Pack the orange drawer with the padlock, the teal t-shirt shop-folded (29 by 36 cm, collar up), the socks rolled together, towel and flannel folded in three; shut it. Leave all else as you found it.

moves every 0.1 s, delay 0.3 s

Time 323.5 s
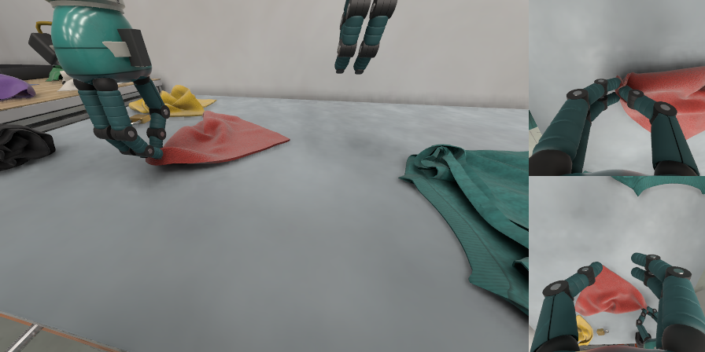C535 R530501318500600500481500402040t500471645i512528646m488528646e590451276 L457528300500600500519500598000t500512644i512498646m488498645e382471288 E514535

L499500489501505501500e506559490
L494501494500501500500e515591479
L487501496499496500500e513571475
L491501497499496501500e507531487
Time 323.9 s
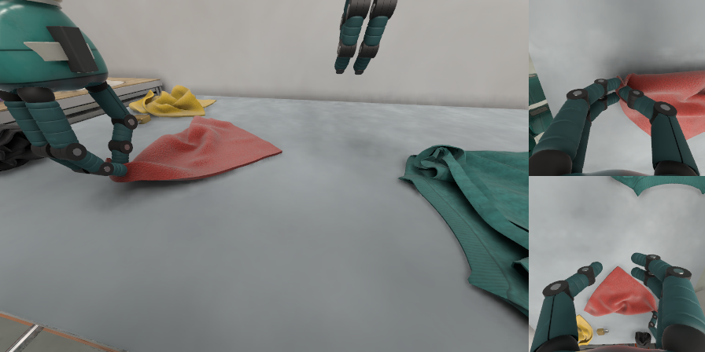C535 R530501318500600500481500402040t500471645i512528646m488528646e590451276 L453528292500600501522499597000t500512644i512498646m488498645e379481282 E514535

hold
hold
hold
hold
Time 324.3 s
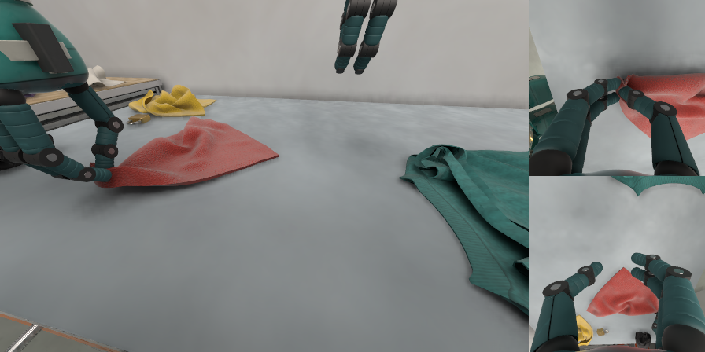C535 R530501318500600500481500402040t500471645i512528646m488528646e590451276 L450529291500600500519500598000t500512644i512498646m488498645e383500275 E514535

hold
L501500500
hold
hold
R497503500500498500500t500501500i500499500
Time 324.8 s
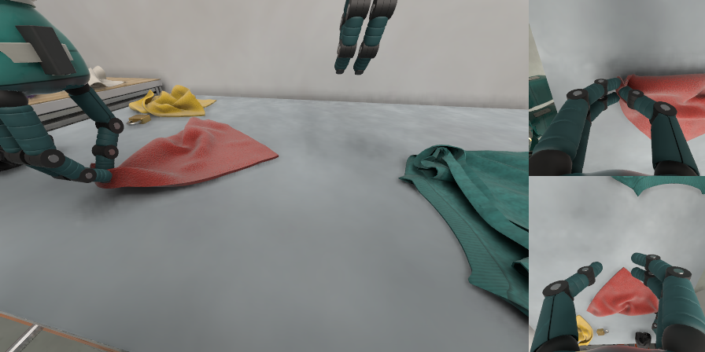C535 R530501318500600500481500402040t500471645i512528646m488528646e590451276 L450529291500600500519500598000t500512644i512498646m488498645e383500275 E514535

R493506500500494500500t500503500i500498500m500499500
R489509500500491500500t500511497i500492498m500492498
R486511500500488500500t500503500i500498500m500498500
R483514499500486500500t500510497i500491498m500492498
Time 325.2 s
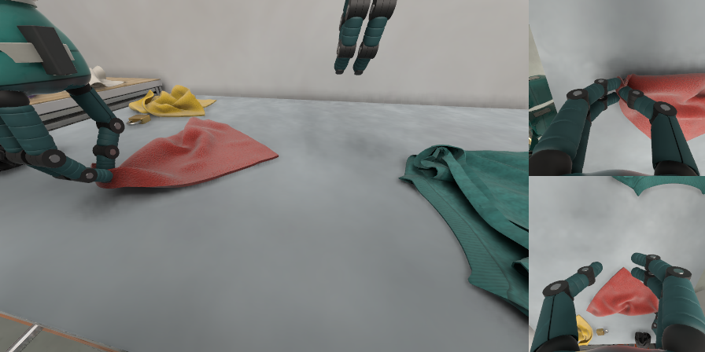C535 R529502318500600500483500401040t500471645i512528646m488528646e589452276 L450529291500600500519500598000t500512644i512498646m488498645e383500276 E514535

R482515499500486500500t500495501i500503501m500502501
R482515500500485500500t500495501
R481515500500485500500t500493502
R481515500500485501500m500502501
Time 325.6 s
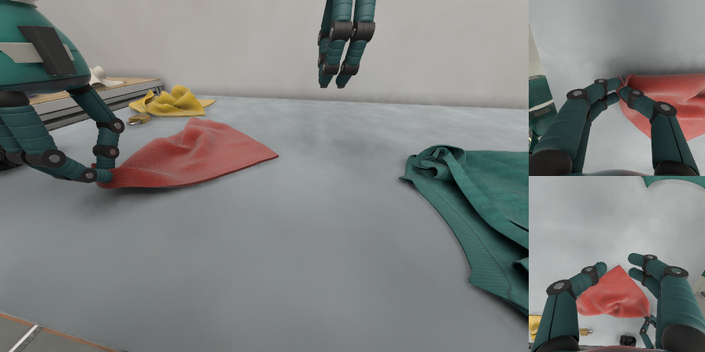C535 R523507318500600500502500400025t500480643i512521645m488523645e584455279 L450529291500600500519500598000t500512644i512498646m488498645e383500276 E514535

R482515500501485501500
R482515500501485500500
R482515499500485500500
R482514499500486500500
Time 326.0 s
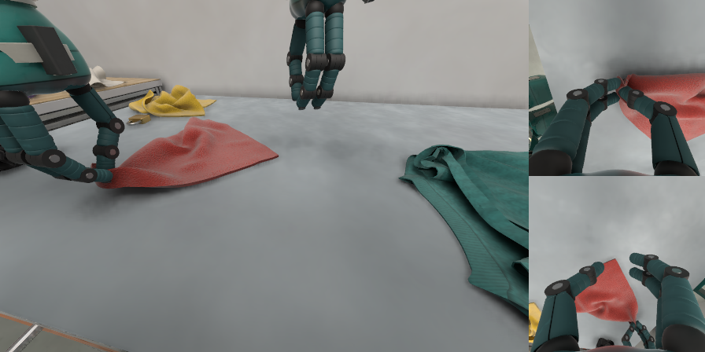C535 R515514318500600499525500403036t500473645i512526646m488526646e578459281 L450529291500600500519500598000t500512644i512498646m488498645e383500276 E514535

R484513500500487500500
R488510500500490500500
R492507500501494500500
R496503500501497500500
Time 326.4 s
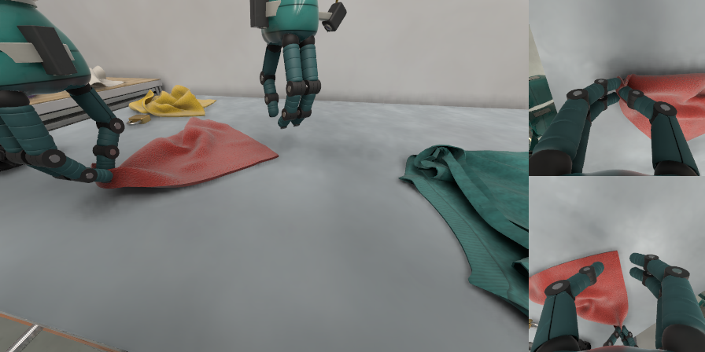C535 R507520318500600500546500411036t500473645i512526646m488526647e571463282 L450529291500600500519500598000t500512644i512498646m488498645e383500276 E514535

hold
R500500500
hold
hold
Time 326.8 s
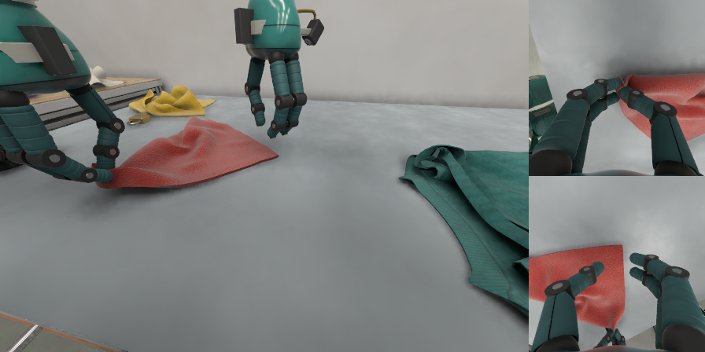C535 R504523318500600500553500415036t500473645i512526646m488526647e569464283 L450529291500600500519500598000t500512644i512498646m488498645e383500276 E514535

hold
hold
R501500500
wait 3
R499509501e499501500
R498518503
R497522504
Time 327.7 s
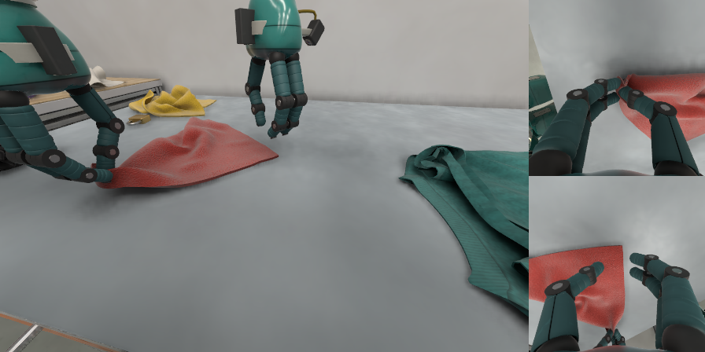C535 R504523318500600500553500415036t500473645i512526646m488526647e569464283 L450529291500600500519500598000t500512644i512498646m488498645e383500276 E514535

R497521503
R498512502
R500504501
hold
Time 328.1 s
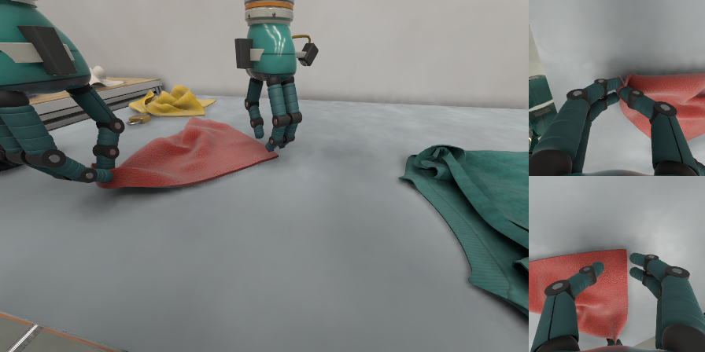C535 R503532319501600500553500415036t500473645i512526646m488526647e567468283 L450529291500600500519500598000t500512644i512498646m488498645e383500276 E514535

hold
R500501500
R500502500
R500503500
R500503500
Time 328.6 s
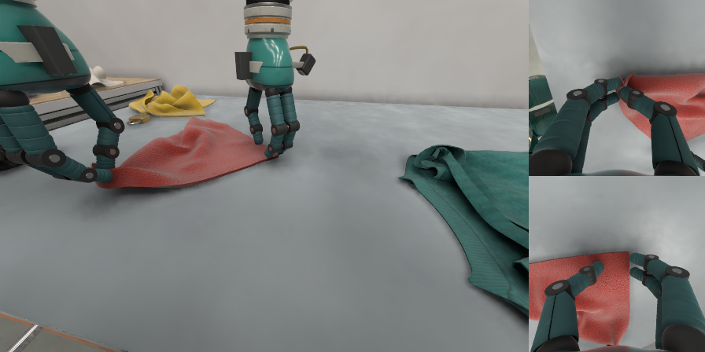C535 R503532320500600500553500415036t500473645i512526646m488526647e567468283 L450529291500600500519500598000t500512644i512498646m488498645e383500276 E514535

R500504500
R500504500
R500503500
R500503500
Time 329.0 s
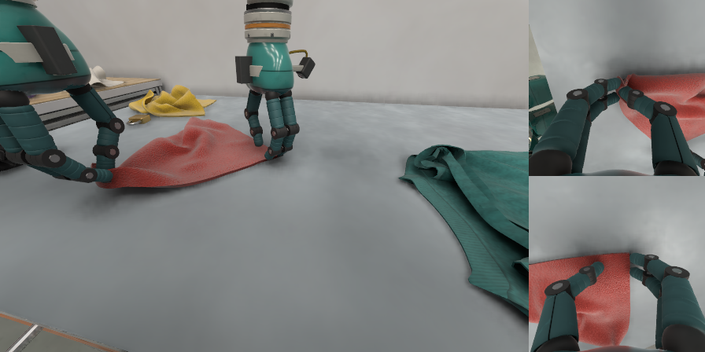C535 R503534320500600500553500415036t500473645i512526646m488526647e567469283 L450529291500600500519500598000t500512644i512498646m488498645e383500276 E514535

R500504500
R500504499
Rt500499501
hold
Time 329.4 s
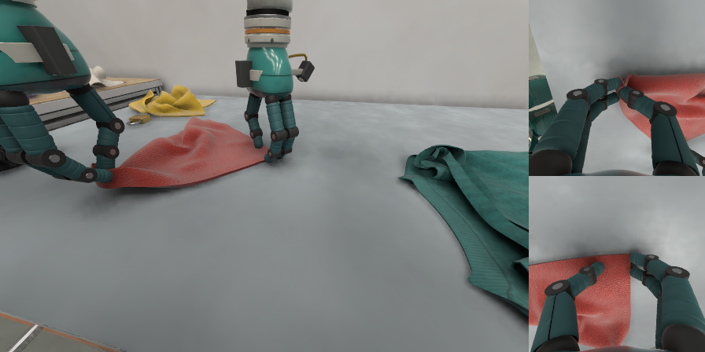C535 R503535320500600501553500415035t500474645i512526646m488526647e567470283 L450529291500600500519500598000t500512644i512498646m488498645e383500276 E514535

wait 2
Rt500504500i500496500m500495500
hold
Rt500504500i500496500m500495500
Rt500504500i500496500m500495500
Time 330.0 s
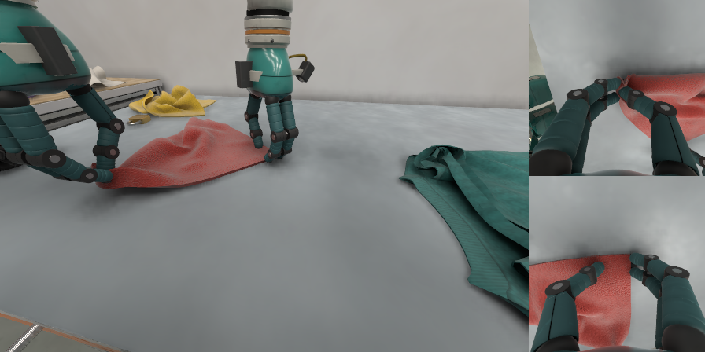C535 R503535320500600501553501415033t500475645i512524646m488524647e567470283 L450529291500600500519500598000t500512644i512498646m488498645e383500276 E514535

Rt500504500i500496500m500495500
Ri500496500m500495500
Rt500504500i500496500m500495500
Ri500496500m500495500
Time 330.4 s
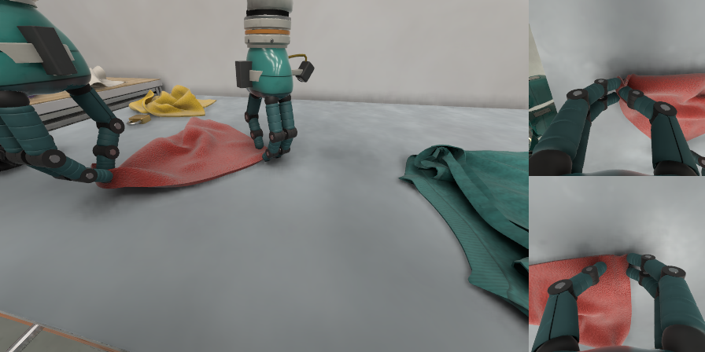C535 R503535320500600501553501415025t500478645i512520646m488519647e567470283 L450529291500600500519500598000t500512644i512498646m488498645e383500276 E514535

Rt500503501i500496500m500495500
Rt500503501i500496500m500495500
Rt500504500i500496500m500495500
R501504499t500505500i500496500m500495500
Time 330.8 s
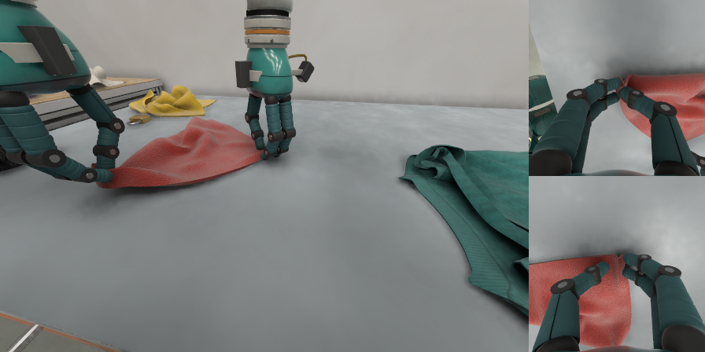C535 R503535320500600501553501415017t500481645i512516646m488514647e567470283 L450529291500600500519500598000t500512644i512498646m488498645e383500276 E514535

Ri500496500m500495500
Rt500504500i500496500m500495500
Rt500499500i500495500m500494500
Ri500495500m500494499
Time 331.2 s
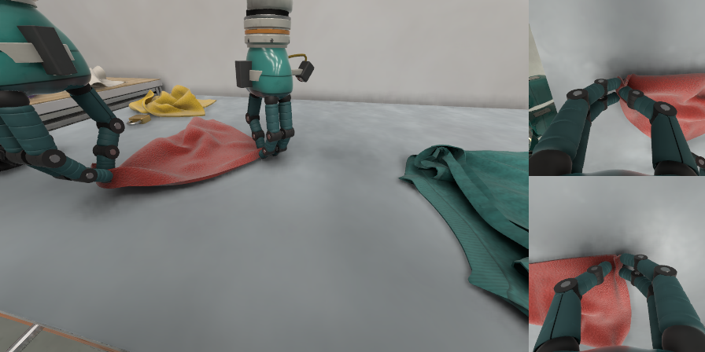C535 R503535320500600501553501415007t500485645i512511646m488508647e567470283 L450529291500600500519500598000t500512644i512498646m488498645e383500276 E514535

R501503499i500495500m500493499
R501503499499500500500i500495500
Rt500499501i500494500
Ri500494500m500497499
Rt500509497i500492496m500490496
Rt500520491i500485491m500482491
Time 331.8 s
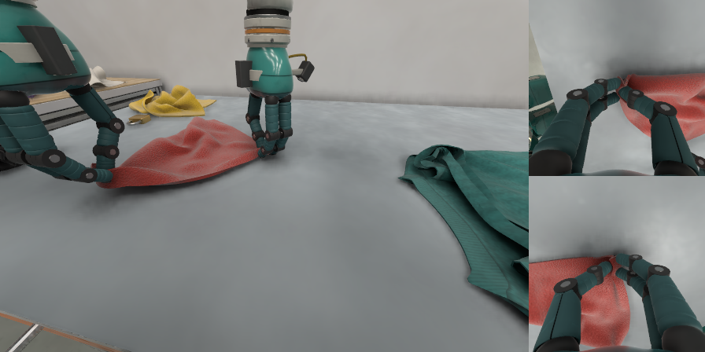C535 R503535320500600501553501415004t500483645i512505647m488504648e567470283 L450528291500600500519500598000t500512644i512498646m488498645e383500276 E514535

Rt500528485i500480487m500476486
Rt500525487
R500504500i500483490m500478487
hold
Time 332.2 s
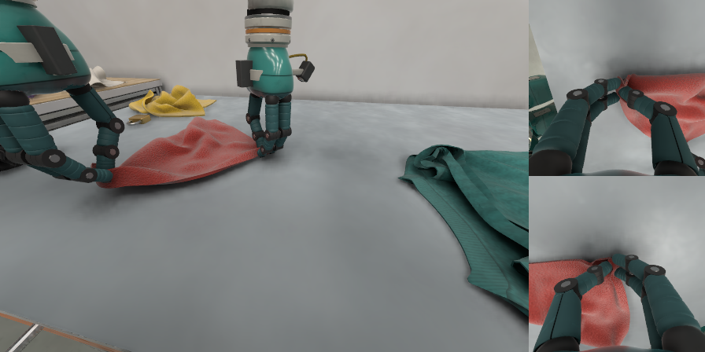C535 R503535320500600501553501415000t500486644i512501645m488502647e567470282 L450529291500600500519500598000t500512644i512498646m488498645e383500276 E514535

hold
hold
hold
hold
hold
R500503500
hold
hold
hold
hold
R500504500
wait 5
R502498500 L501497503e499495503
R504492500 L503494506e499489508
R506484501 L505490510e500483513
R507478501 L507488513e502480517
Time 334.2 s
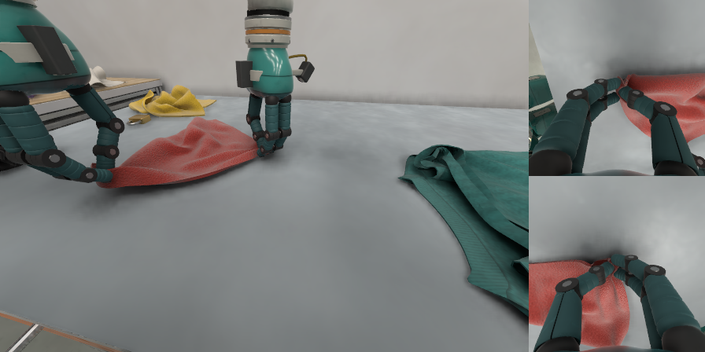C535 R503535320500600500553500415000t500487644i512500645m488502647e567470283 L450528291500600500519500598000t500512644i512498646m488498645e383499276 E514535

R509474501500502500500 L508484515e504477519
R512474501500504500500 L509483516e505476519
R513474501500507500500 L512481516500500499500e506473519
R515476501499511500500 L513480516e507470518
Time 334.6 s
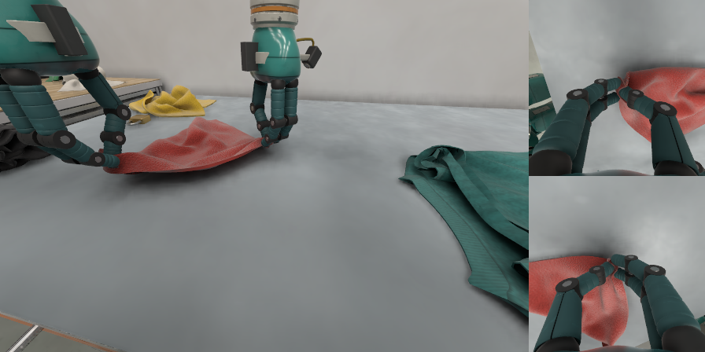C535 R505527320500600500553500415000t500487644i512500645m488501647e570465282 L452524296500600500519500598000t500512644i512498646m488498645e384490283 E514535

R516477500499512500500 L513479516e509470518
R517477500499512500500 L514479516e510471517
R519479500499512499500 L515479515e512472516
R519477500500512499500 L515477516e513471515
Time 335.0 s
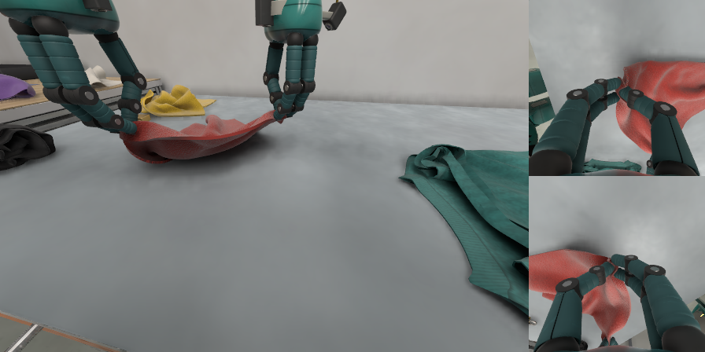C535 R512516320500600500541500409000t500487644i512500645m488501647e576459281 L458515303500600500519500598000t500512644i512498646m488498645e388478291 E514535

R519479499500512500500 L516478515500501499500e513473513
R519479499500512500500 L516478515e514474512
R519478500500512500500 L516477516e515473511
R519480499499511500500 L515479516e516475510
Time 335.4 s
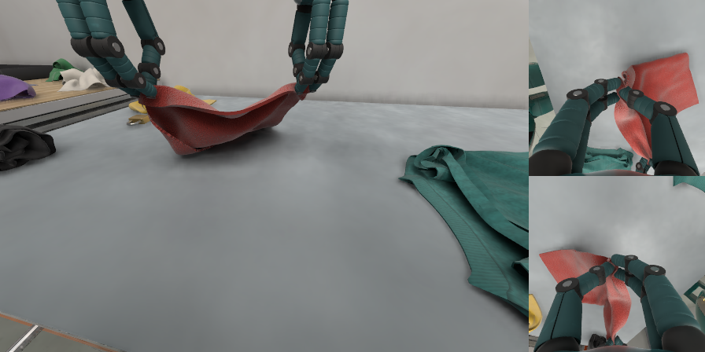C535 R520506320500600500524500403000t500488644i512500645m488501647e582454279 L464505310500600500519500598000t500512644i512498646m488498645e394465298 E514535

R518479500499509500500 L516479515e515474508
R517479500499508500500 L516479515e515475507
R517479501500507500500 L515479516e515477506
R518480500500507499500 L515480516e517484507
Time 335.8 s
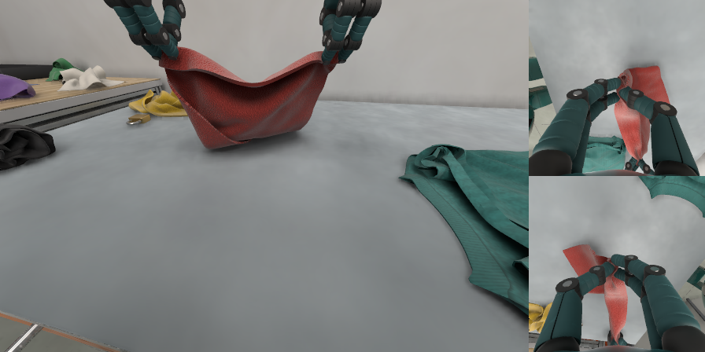C535 R528496319500600499507499400000t500488644i512500645m488501647e588449276 L471496317500600500520500598000t500512644i512498646m488498645e400454303 E514535

R518480500500506499500 L516480516e520483507
R517480500500506500500e510484492 L516480515e520482505
R517480500500506500500e509480490 L516479515e518479504
R517480500500507500500e508483491 L516480515e519481503
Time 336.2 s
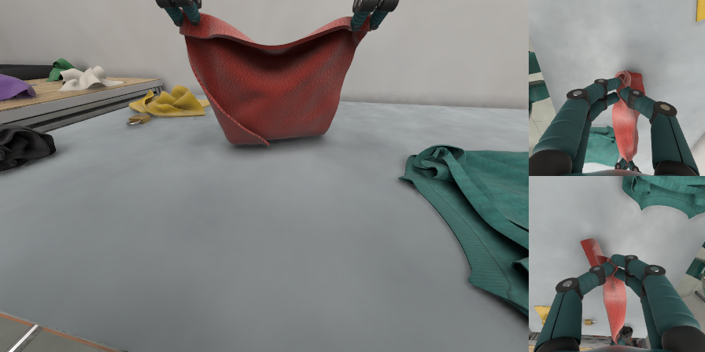C535 R536487319500600499496499400000t500488644i512500645m488501647e592444274 L478487324500600500520500598000t500512644i512498646m488498645e408445306 E514535

R516481501500506500500e507489493 L516482515500500499500e520483502
R514484501500505500500e505491494 L514484514e518483503
R511488500500504500500e504491495 L511487511
R508491500500503500500e503491495 L507490507
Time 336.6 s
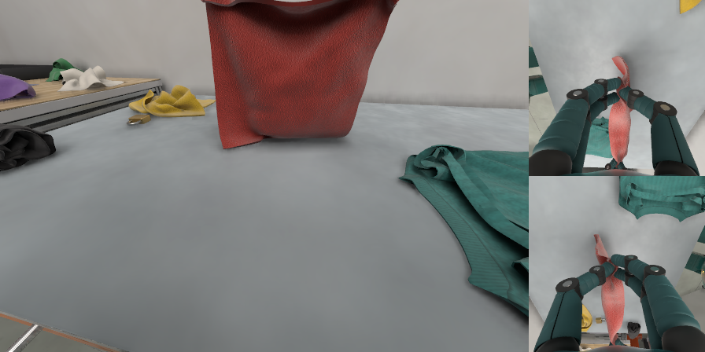C535 R543478319500600499486499401000t500488644i512500645m488501647e596437270 L485478331500600500520500598000t500512644i512498646m488498645e417437307 E514535

R504496500 L503496503
hold
L500502500
R500500500
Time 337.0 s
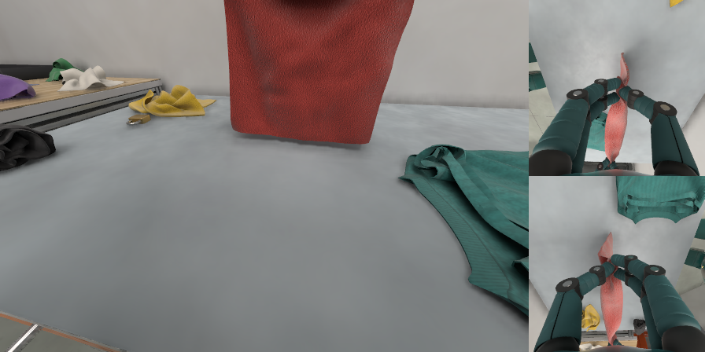C535 R548474319500600500481500402000t500488644i512500645m488501647e597434268 L489473335501600500520500598000t500512644i512498646m488498645e422434307 E514535

hold
hold
hold
hold
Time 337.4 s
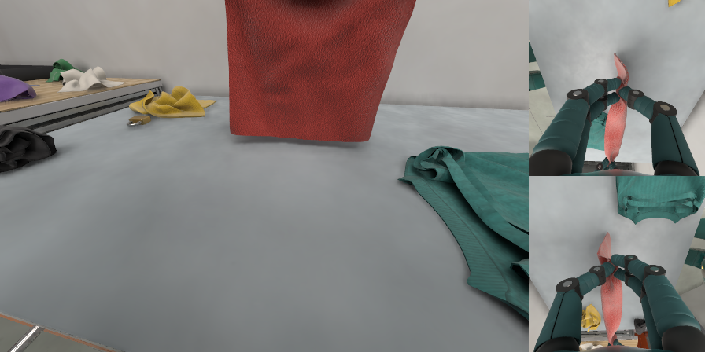C535 R548474319500600499481499402000t500488644i512500645m488501647e597435268 L489473335501600500520500598000t500512644i512498646m488498645e422434307 E514535

hold
hold
hold
hold
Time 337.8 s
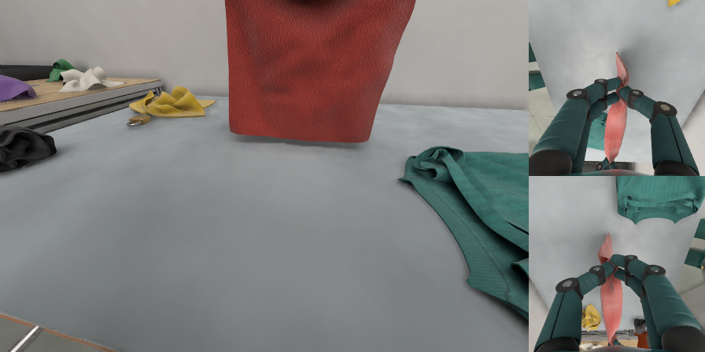C535 R548474319500600499481499402000t500488644i512500645m488501647e597435268 L489473335501600500520500598000t500512644i512498646m488498645e422434307 E514535

hold
hold
hold
hold
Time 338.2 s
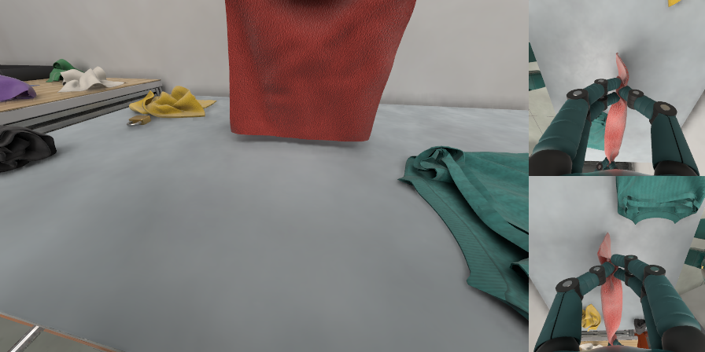C535 R548474319500600499481499402000t500488644i512500645m488501647e597435268 L489473335501600500520500598000t500512644i512498646m488498645e422434307 E514535

hold
hold
hold
hold
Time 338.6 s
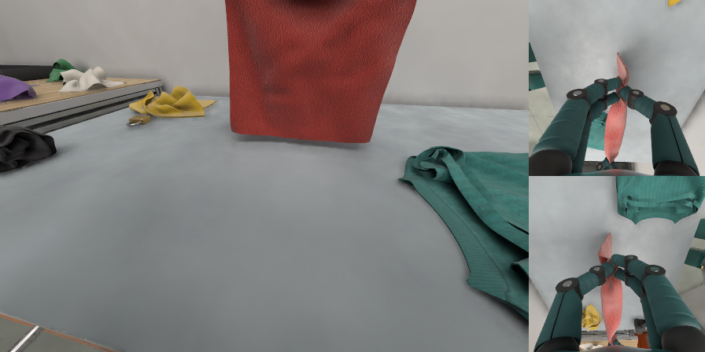C535 R548474319500600499481499402000t500488644i512500645m488501647e597435268 L489473335501600500520500598000t500512644i512498646m488498645e422434307 E514535

hold
hold
hold
hold
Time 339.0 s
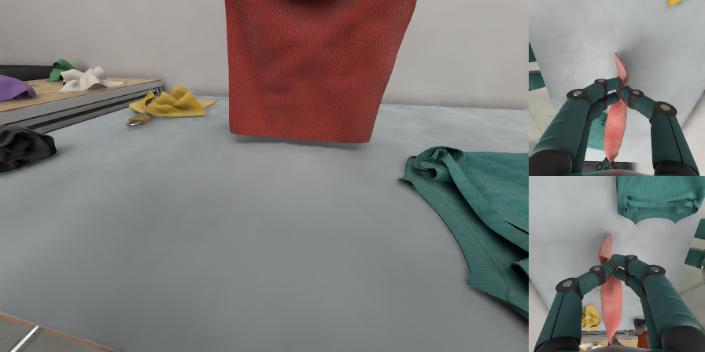C535 R548474319500600499481499402000t500488644i512500645m488501647e597435268 L489473335501600500520500598000t500512644i512498646m488498645e422434307 E514535

hold
R500499500 L500499500
R500493500e498503502 L500493500
R500482499501500500500e495505503 L500482499501500500500e502491497
R500473498502500499500e492498500 L499472498502500500500e503483494
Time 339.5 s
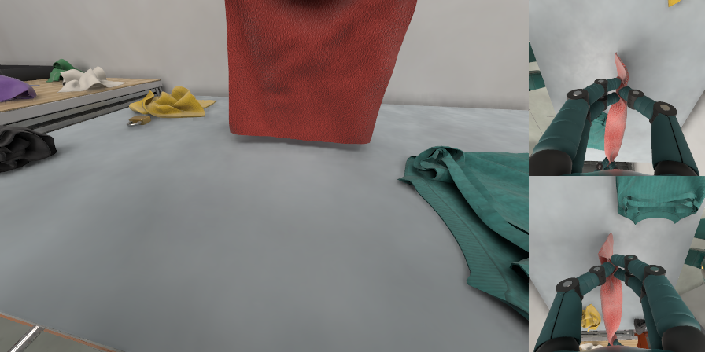C535 R548473319500600499481499402000t500488644i512500645m488501647e597435268 L489473335501600500520500598000t500512644i512498646m488498645e422434307 E514535

R499469498e489490497 L499469498e503477491
R499474499501501500500e487491497 L500474498501500500500e505479491
R500479500e487490494 L500479500e505481489
R500484501499500500500e485488491 L500484502499500500500e506480486
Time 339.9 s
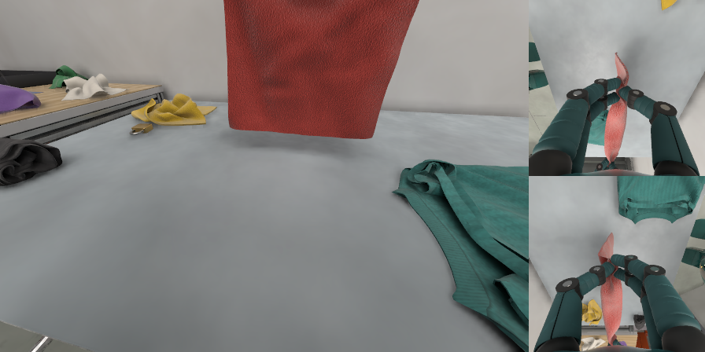C535 R547471318501600502481502402000t500488644i512500645m488501647e594442267 L489470333501600502520498598000t500512644i512498646m488498645e423435304 E514535

R500495502e484491490 L501494502e508484486
R501506503498500500500e489500494 L501506503498500501500e507497493
R501508503498500500500 L501508503
L500507502499500500500
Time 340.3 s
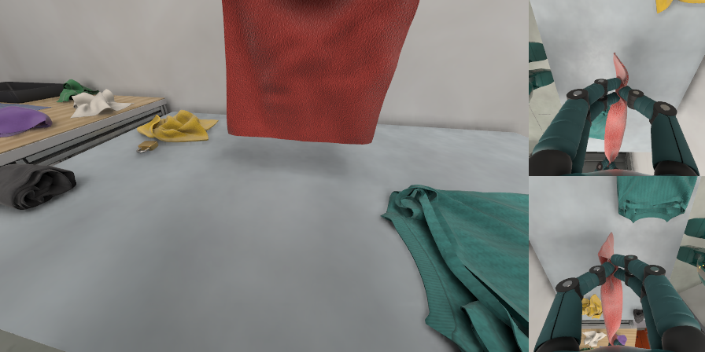C535 R547476317500600501480501402000t500488644i512500645m488501647e587450263 L489475332501600502520498598000t500512644i512498646m488498645e425440297 E514535

R500496501501500500500
hold
hold
hold
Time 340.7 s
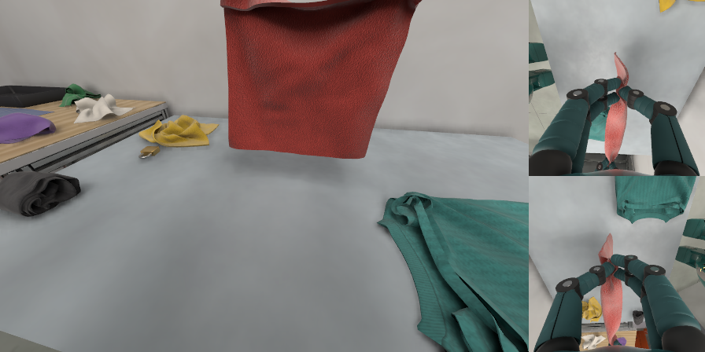C536 R547480318500600499480499402000t500488644i512500645m488501647e586452262 L489479333500600500520500598000t500512644i512498646m488498645e426442297 E514535

hold
hold
R500499499 B499500500
B491502504
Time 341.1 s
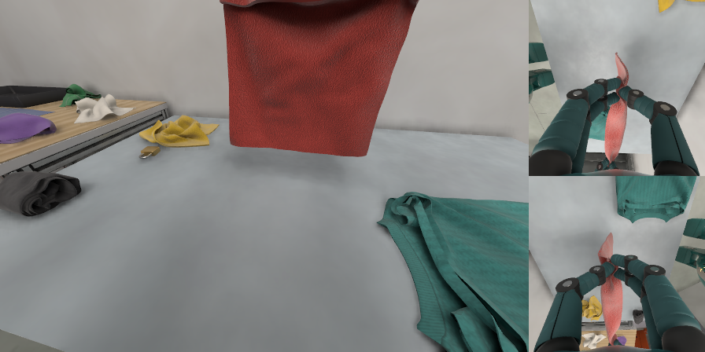C535 R547480318500600499480499402000t500488644i512500645m488501647e586452262 L489479333501600500520500598000t500512644i512498646m488498645e426442297 E514535

B476505509
L498498497500500500500 B461508515
B453510517
B454510517
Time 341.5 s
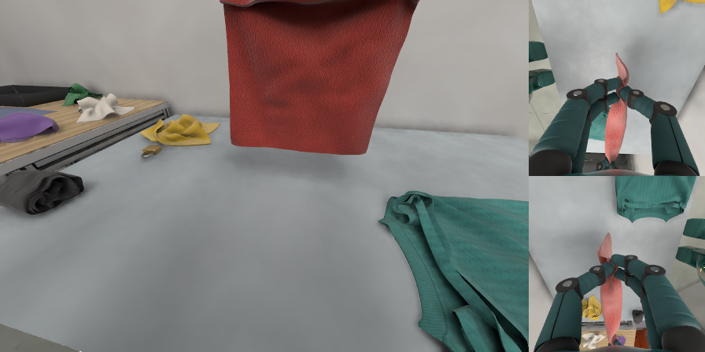C536 R548481318500600499480499402000t500488644i512500645m488501647e585452261 L489480333500600500520500598000t500512644i512498646m488498645e425442296 E514535

L501500500 B464507513
B480504508
hold
hold
